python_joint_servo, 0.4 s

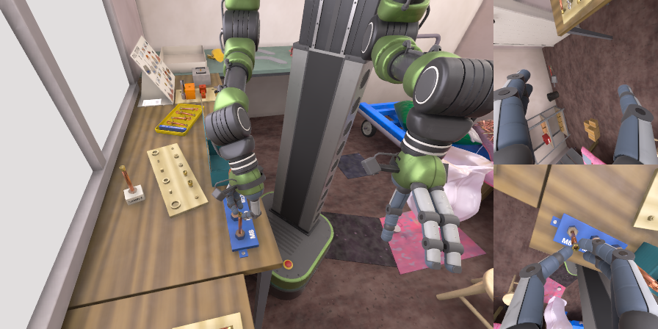R joints -37 6 72 29 -55 120, 420 72 122, 3 -8 -100, -11 -99 8, 11, tips 0 -13 146, 12 12 145, -12 18 146. L joints 29 -23 122 0 -94 1, 379 389 273, 62 35 -71, -61 -35 -71, 126, tips 0 75 145, 12 -74 147, -12 -74 147. Torso joints 843. Base. Camera 697 317 601, -58 -49 -65, -65 76 1
right.servo_j([-0.640, 0.102, 1.264, 0.513, -0.956, 2.092])
right.gripper.move(0.011)
right.move_thumb(0.000, -0.013, 0.146)
right.move_index(0.012, 0.012, 0.145)
right.move_middle(-0.012, 0.018, 0.146)
left.servo_j([0.507, -0.398, 2.124, -0.001, -1.634, 0.013])
left.gripper.move(0.126)
left.move_thumb(0.000, 0.075, 0.145)
left.move_index(0.012, -0.074, 0.147)
left.move_middle(-0.012, -0.074, 0.147)
torso.move(0.843)
base.move(0.000, 0.000, 0.000)

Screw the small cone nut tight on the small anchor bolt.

right.servo_j([-0.583, 0.259, 1.058, 0.578, -1.555, 1.081])
right.gripper.move(0.015)
right.move_thumb(0.000, -0.018, 0.146)
right.move_index(0.012, 0.014, 0.146)
right.move_middle(-0.012, 0.016, 0.146)
